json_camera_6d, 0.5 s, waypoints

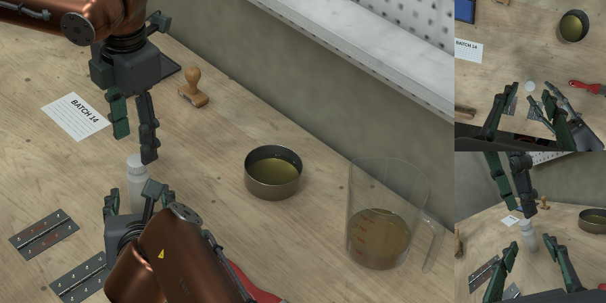R -135 72 1175, -12 -32 94, 99 -8 10, 64. L -142 -20 1157, 0 72 69, 64 53 -55, 61. Camera 950, 1 -72 -69
{"right": {"position": [-0.135, 0.072, 1.175], "rotation": [-0.043, -0.943, -0.329, 0.992, -0.079, 0.096], "gripper": 0.064}, "left": {"position": [-0.142, -0.020, 1.157], "rotation": [0.765, -0.444, 0.466, 0.644, 0.532, -0.550], "gripper": 0.061}}

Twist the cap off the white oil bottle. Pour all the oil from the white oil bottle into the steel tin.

{"right": {"position": [-0.143, 0.054, 1.226], "rotation": [-0.047, -0.945, -0.325, 0.993, -0.081, 0.089], "gripper": 0.056}, "left": {"position": [-0.143, 0.008, 1.184], "rotation": [0.765, -0.445, 0.466, 0.644, 0.531, -0.551], "gripper": 0.047}}
